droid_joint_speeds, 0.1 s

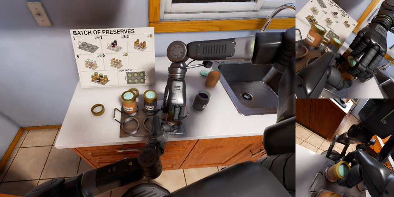R joints 101 54 -114 104 128 -87 -112, 324 -244 112, 0 -1 -100, -91 42 -1, 54, tips 15 11 125, 24 80 125, 6 80 125, -10 43 56, -22 41 51. L joints 33 4 -89 103 -37 -59 153, 323 -239 69, 23 -93 -28, -97 -23 0, 59, tips 14 -10 124, 24 -85 125, 6 -85 126, -10 -43 56, -22 -42 51. Torso joints 388. Base. Head -20 50. Camera 65 -29 566, 61 -22 -76, -34 -94 0

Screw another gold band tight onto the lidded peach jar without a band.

[0.13, 0.66, -0.13, 0.41, 0.00, 1.02, 1.51, 0.59, 0.000, 0.000, 0.000, 0.000, 0.000, 0.000, 0.000, 0.000, 0.000, 0.000, 0.000, 0.000, 0.000, 0.000, 0.000, 0.00, 0.00, 0.00, 0.01, 0.01, -0.01, -0.01, 0.54, 0.000, 0.000, 0.000, 0.000, 0.000, 0.000, 0.000, 0.000, 0.000, 0.000, 0.000, 0.000, 0.000, 0.000, 0.000, -0.003, 0.000, 0.000, 0.00, 0.00, 0.00]
